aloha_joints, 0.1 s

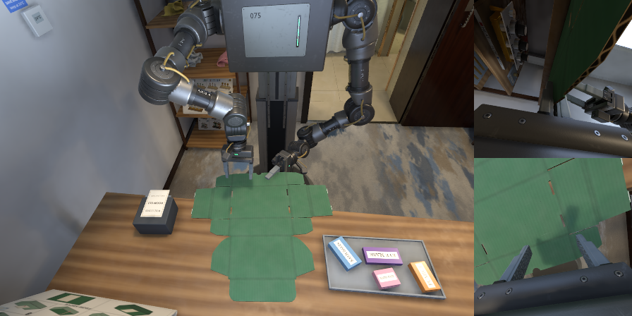R joints 87 10 -124 115 -62 -30 12, 434 -113 75, 24 0 -97, 0 -100 0, 80. L joints 5 17 -84 81 50 11 -66, 379 -7 2, 82 -57 0, 0 0 100, 3. Torso joints 847. Base. Camera 1038 55 817, -67 -18 -72, -16 98 -10
[0.092, 0.304, -1.466, 1.419, 0.873, 0.196, -1.152, 0.02, 1.520, 0.173, -2.170, 1.998, -1.076, -0.524, 0.209, 0.73, 0.847, 0.000, 0.000, 0.000]

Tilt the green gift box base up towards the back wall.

[0.039, 0.370, -1.504, 1.488, 0.887, 0.243, -1.184, 0.00, 1.458, 0.074, -2.174, 1.972, -1.109, -0.566, 0.292, 0.73, 0.847, 0.000, 0.000, 0.000]
